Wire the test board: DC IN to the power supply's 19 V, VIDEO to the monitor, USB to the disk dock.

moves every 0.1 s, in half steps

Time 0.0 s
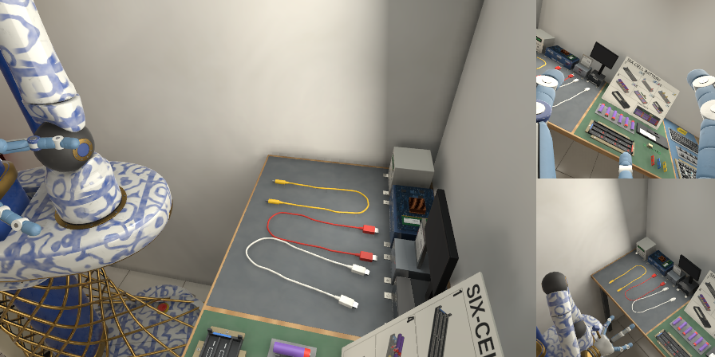C538 R414573352598513485485498401142t500418647i571541647m429541647e389511412

hold
B504500500
B514501500
B524501500
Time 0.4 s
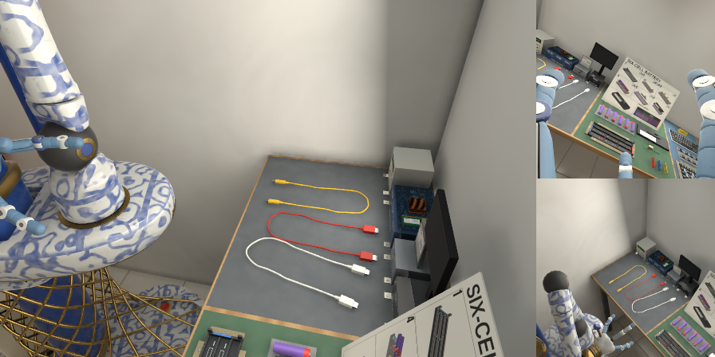C538 R418572352598513485485498401142t500418647i571541647m429541647e391511412

B530501500
B528501500
B519501500
hold
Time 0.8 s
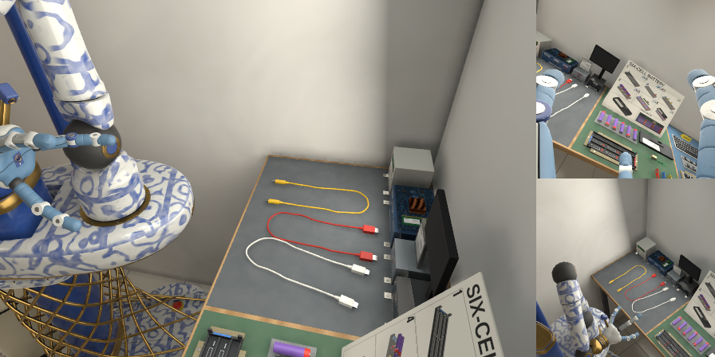C538 R429573354598513484485498401142t500418647i571541647m429541647e402511414

hold
hold
hold
hold
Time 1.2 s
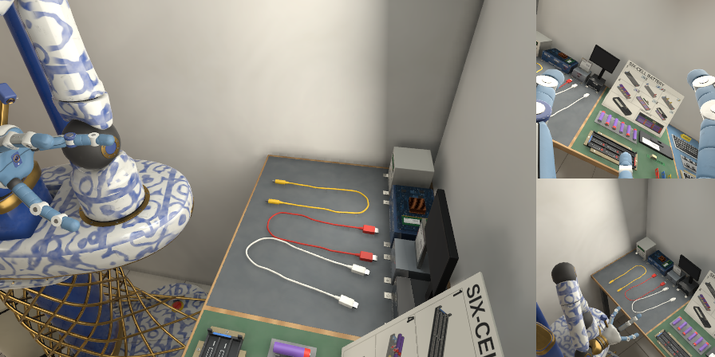C538 R428573354598513484485498401142t500418647i571541647m429541647e402511414

hold
hold
R503498498503496501500t500502500i499499500m501499500
R508496495506490501500t500507500i494497500m506497500
R518494491508482505500t500512500i490494500m510494500
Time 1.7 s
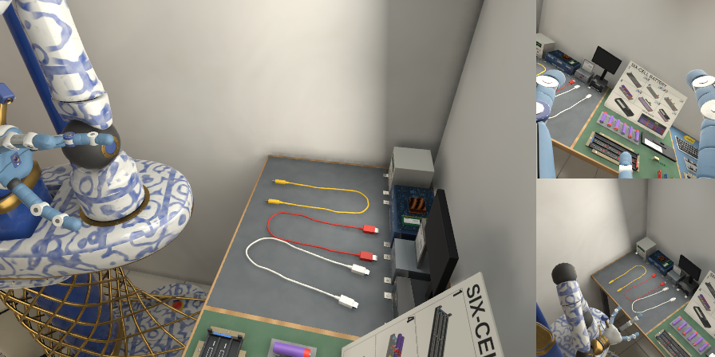C538 R428572353598514488488500401142t500421647i569540647m431540647e402511413

R525492486512474507500t500511500i490495500m510495500
R529494486514470507500t500509500i491495500m509495500
R533496485515470509500t500506500i491495500m509495500
R537498488514470510500t500505500i491494500m509494500
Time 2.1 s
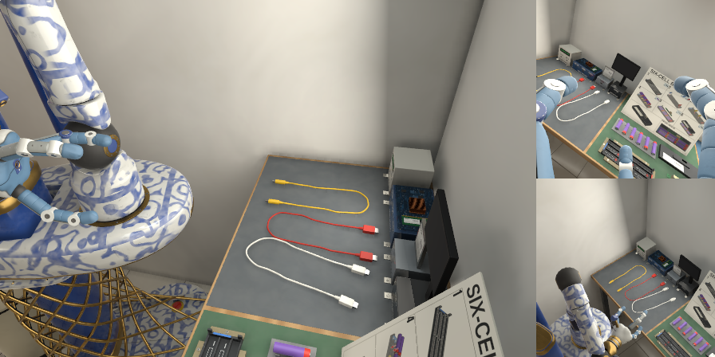C538 R434571351597520511509510401116t500434647i557533647m443533647e400511405

R541500490512470511500t500505500i491495500m509495500
R544504491513470513500t500506500i491495500m509495500
R547506491511470514500t500507500i491495500m509495500
R549510494510472515500t500508500i490494500m510494500
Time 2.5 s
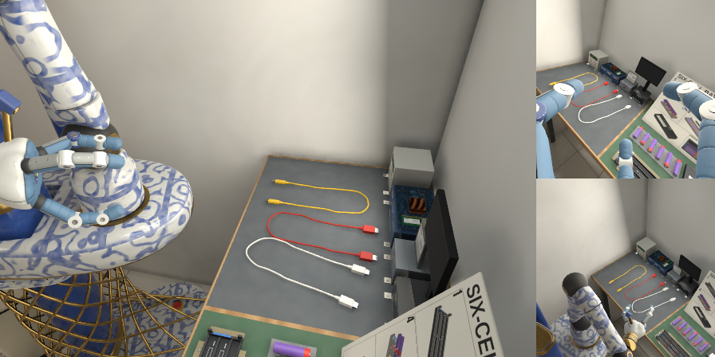C538 R444572349590527535530521407095t500441647i546527647m454527647e400512396

R551512498510472515500t500508500i490494500m510494500
R552516502509472518500t500508500i490494500m510494500
R554518503508472519500t500508500i490494500m510494500
R555520507506472517500t500509500i489494500m511494500
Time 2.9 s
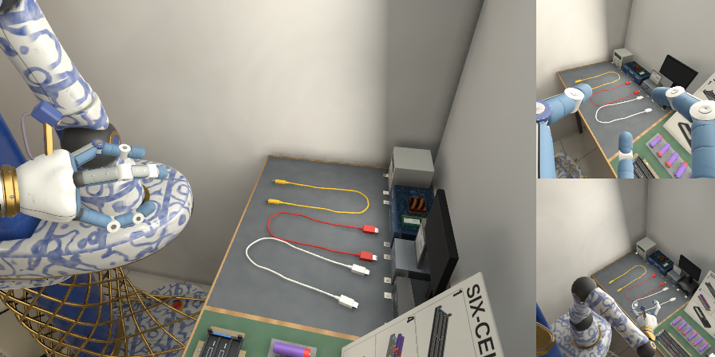C538 R454576350575535556546532417070t500451647i535520647m465520647e403514387

R557522511505470518500t500512500i489493500m511493500
R558524515503472519500t500512499i489493499m511493499
R558526520501472521500t500513499i488493499m512493499
R559530524501472521500t500513500i489494500m511494500
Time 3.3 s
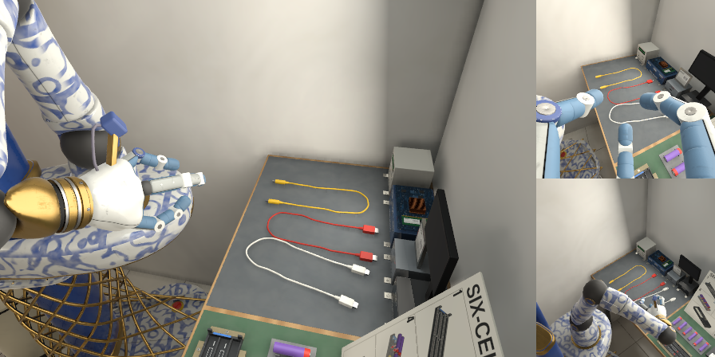C538 R466581354555542572558542431041t500465646i522512647m478512647e409518378

R558532527499472520500t500512500i495498500m505498500
R558534531499472520500t500511500i495498500m505498500e536520467
R556534535497472521500t500512500i497498500m503498500
R556538538494472520500t500508497i487492494m513492494
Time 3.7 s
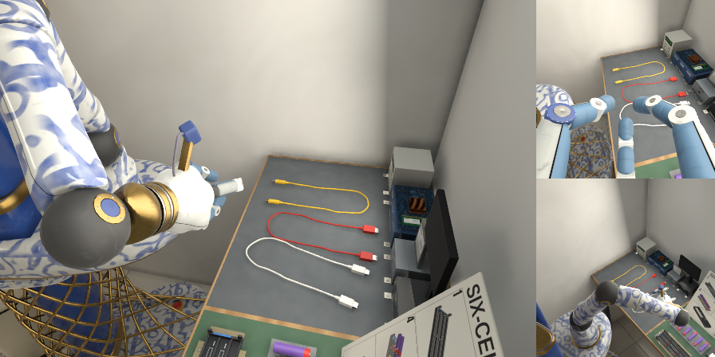C538 R478589360531549581565552444021t500479647i515509647m485509647e417522370

R556538542493472519500t500501500i499499500m501499500
R554540546493472519500t500501500i499500500m501500500
R550542548490472518500t500511496i489494494m511494494
R548542552489472519500t500500501i503501501m497501501
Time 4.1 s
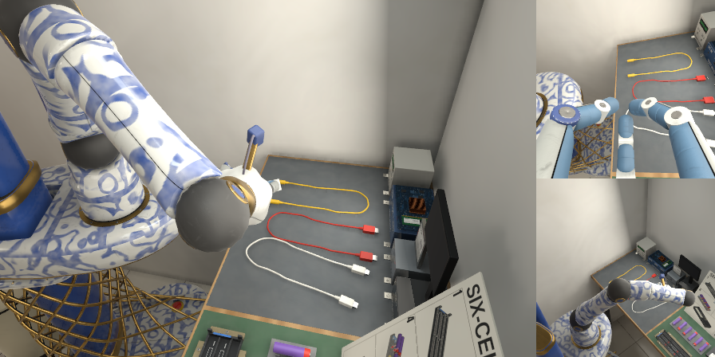C538 R489598370505557582568559456009t500485645i509506645m491506645e430528367

R546542556488472518500t500502499i498499499m502499499
R544544560486472516500t500496503i507505503m493505503
R540546562486472516500
R538546566486472516500
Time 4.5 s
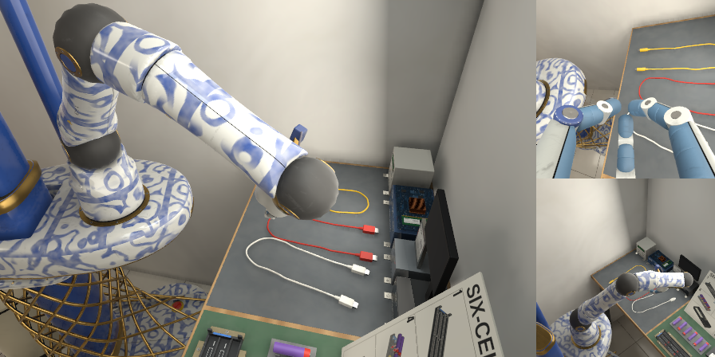C538 R498608382480563575568564465012t500485646i511507646m489507646e444535369

R536548567485472514500i502501501m498501501
R533548569484472513500
R530548571483472511500
R525548575480472510500
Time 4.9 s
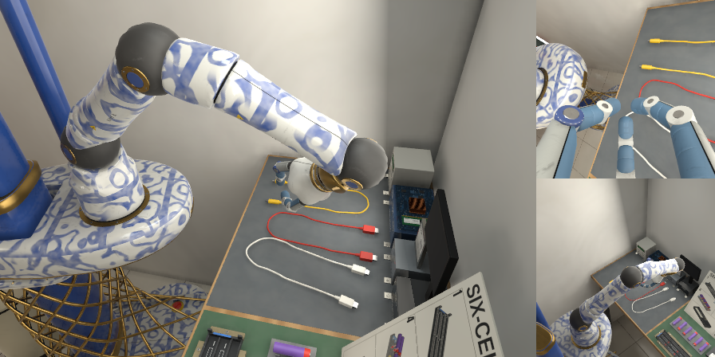C538 R504619397458567561568568473015t500485647i513508647m487508647e459542376

R521548577479472509500
R520550578481472508500
R515552578483472506500
R511560579480470506500
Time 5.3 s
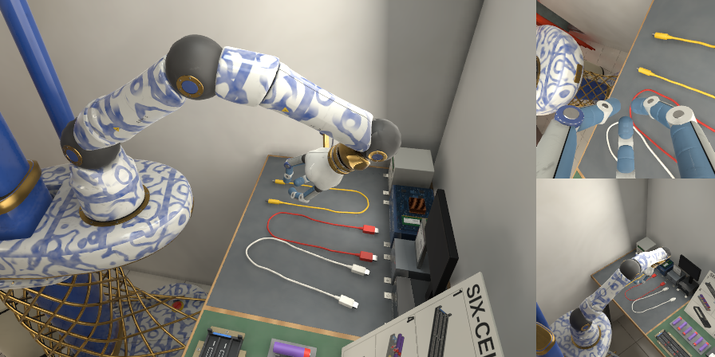C538 R508630413442571540569569478015t500485647i513508647m487508647e471550388

R506568579481472503500
R504568572483476504500
R501558557487480502500
R500540533493488500500
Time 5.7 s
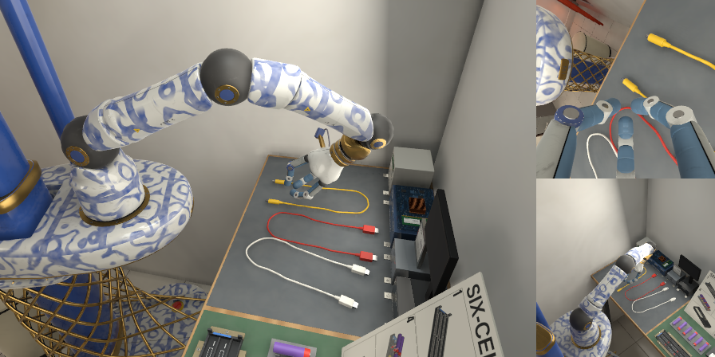C538 R509644427434573519571569482015t500485647i513508647m487508647e479560403

R499524517496494498500
R499510503
R500502500500500500500
hold
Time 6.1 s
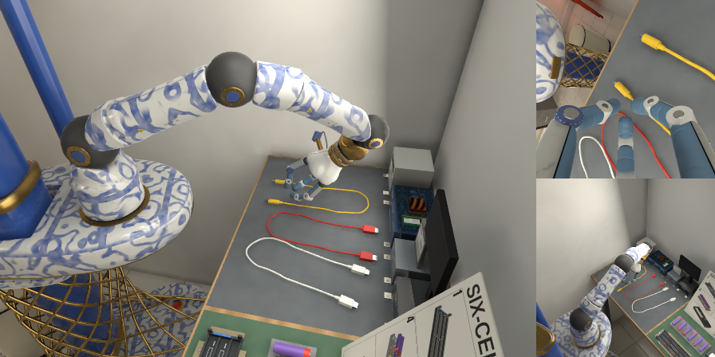C538 R509647429434573516571568483015t500485647i513508647m487508647e480562405

hold
R494506502
R489514502
R482526505e500502493
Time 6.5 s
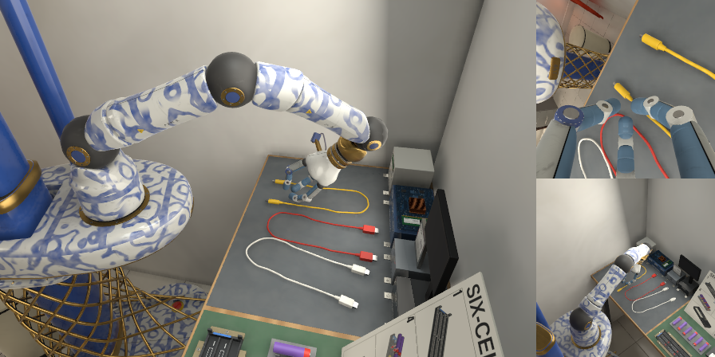C538 R508649430434573516571568483015t500485647i513508647m487508647e480562405

R474534505500498500500
R474532505
R479524504
R485516503
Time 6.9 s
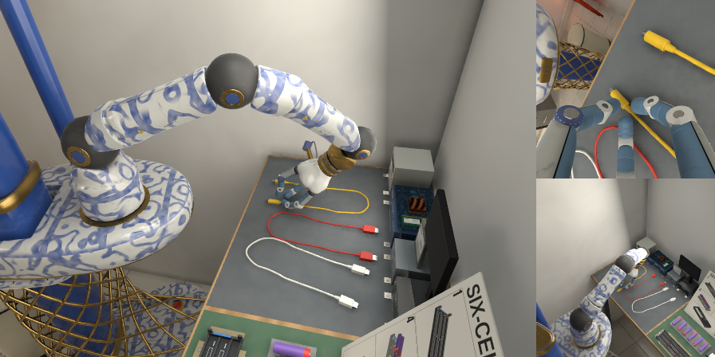C538 R503655431433573515571568484015t500485647i513508647m487508647e480562404

R491510501
R496506501
hold
hold
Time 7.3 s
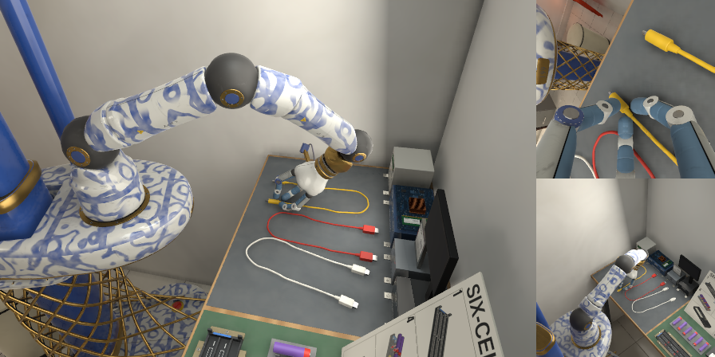C538 R501657431434573515571568484015t500485647i513508647m487508646e480562404

R500502500
R500504500
R500506500
R500508500
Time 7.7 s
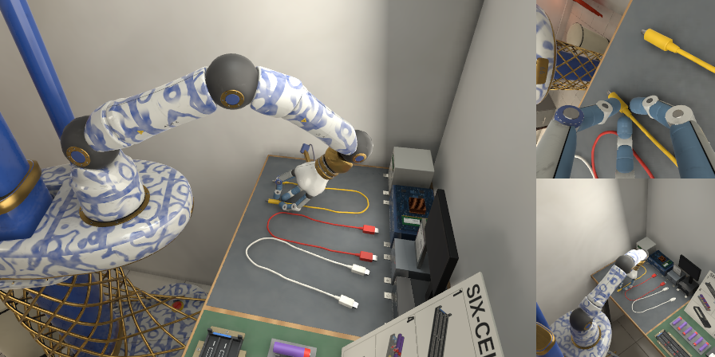C538 R502657431434573515571568484014t500485647i513506646m487506646e480563404

Ri500502501m500502501
Ri500504501m500504501
hold
Ri500505502m500505502
Rt500494500i489496497m511496497
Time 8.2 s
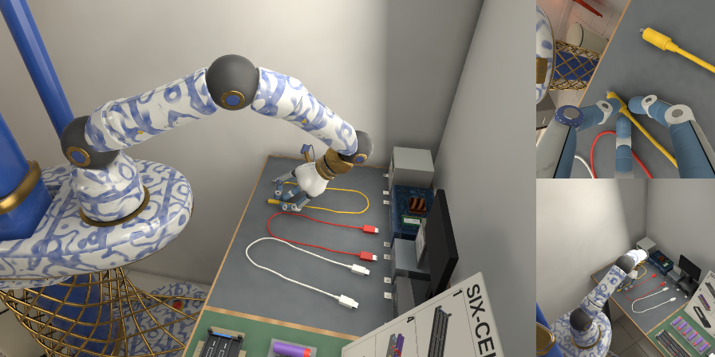C538 R502658431434573515571568484013t500485647i513505646m487505646e480563404

Ri479491488m521492488
Ri481492488m519492488
Ri486496491m514496491
Ri487500493m513500493
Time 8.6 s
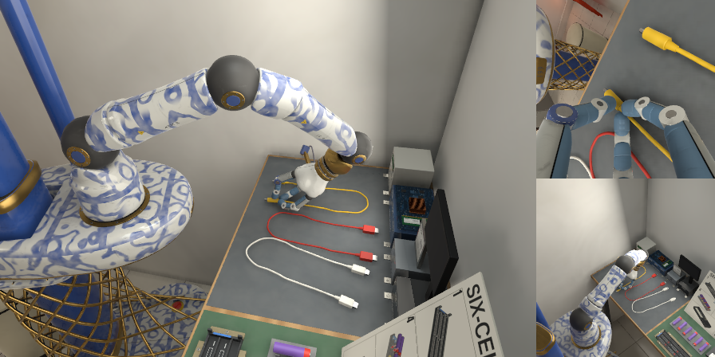C538 R502658431434573515571568484009t500479647i508499643m492499643e481563404

hold
Rm512500494
hold
hold
hold
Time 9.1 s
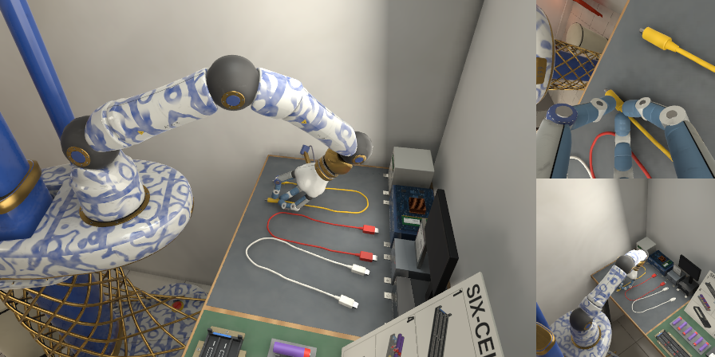C538 R502658431434573515571568484009t500479647i508500643m492500643e481563404

R498478501
R500456500
R502444499500506500500
R508448497500512500500
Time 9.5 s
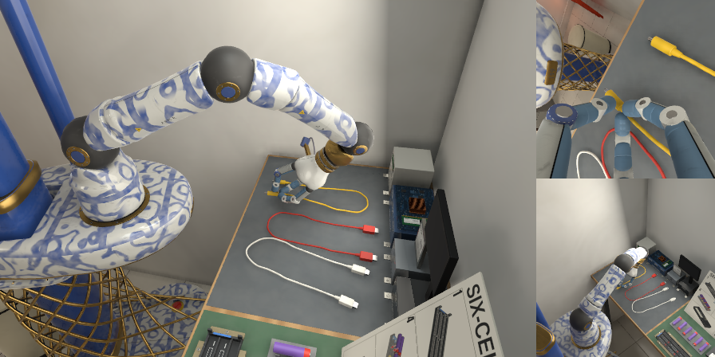C538 R502651431434573516571568482009t500479647i508500643m492500643e478558403

R516468495498522501500
R523490495500530500500
R527500494501536502500
R529500493500538500500
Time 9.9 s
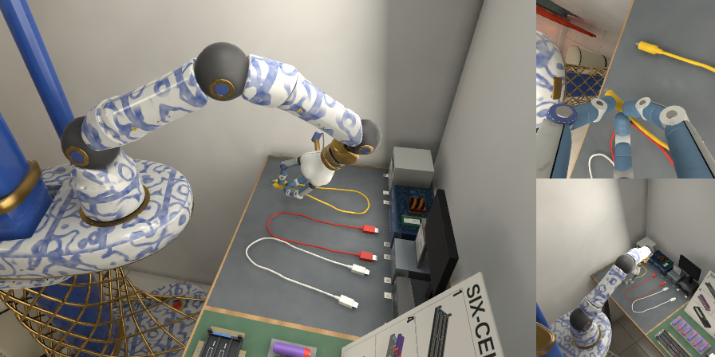C538 R506647430439573529566568468009t500479647i508500643m492500643e477557400

R527500494500538500500
R526500493502538499500
R526500493502538499500
R526500493500538500500
